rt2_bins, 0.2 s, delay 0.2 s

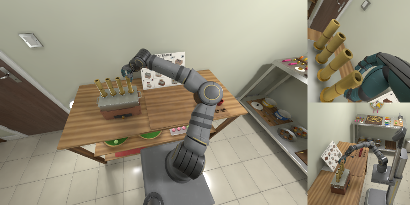R 549 197 305, 12 11 -99, 79 60 16, 46, tips 13 10 105, 20 69 105, 6 69 105. Base. Camera 14 143 711, 61 -13 -79, -20 -98 0

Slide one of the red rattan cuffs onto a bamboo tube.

0 135 95 120 117 122 126 106 128 128 128 128 128 128 128 128 128 128 128 128
